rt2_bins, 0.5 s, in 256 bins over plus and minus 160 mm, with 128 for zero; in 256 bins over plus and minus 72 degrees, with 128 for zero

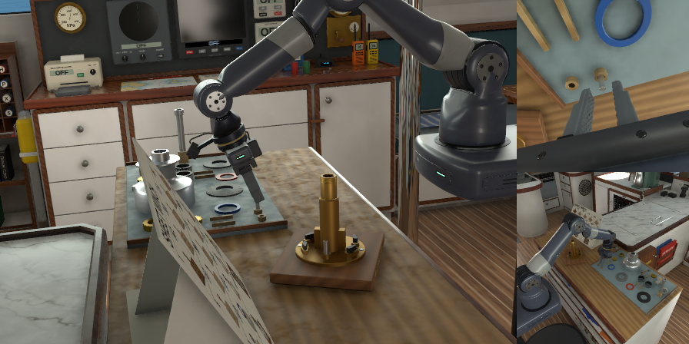R 570 41 914, -34 0 -94, 0 -100 0, 26. Base. Camera 790 1309 1368, -17 -94 -30, -98 19 -6

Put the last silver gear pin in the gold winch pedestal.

0 128 128 120 128 128 128 207 128 128 128
